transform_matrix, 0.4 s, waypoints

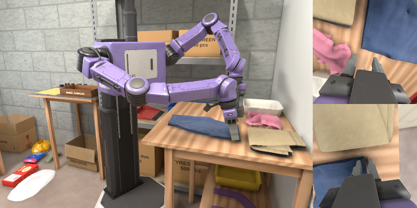R 587 112 25, 22 13 -97, 52 -85 0, 22. L 484 281 84, 4 3 -100, -86 -51 -5, 47. Base. Camera 975 -654 393, -72 64 -28, 66 75 -1
right matrix: 0.825 0.519 0.223 0.587 0.502 -0.855 0.133 0.112 0.260 0.002 -0.966 0.025; gripper: 0.022
left matrix: 0.512 -0.858 0.044 0.484 -0.859 -0.512 0.025 0.281 0.001 -0.051 -0.999 0.084; gripper: 0.047
base: 0.000 0.000 0.000

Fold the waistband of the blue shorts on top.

right matrix: 0.825 0.519 0.223 0.597 0.502 -0.855 0.134 0.093 0.260 0.001 -0.965 0.029; gripper: 0.026
left matrix: 0.505 -0.862 -0.035 0.437 -0.860 -0.506 0.065 0.244 -0.073 -0.003 -0.997 0.089; gripper: 0.050
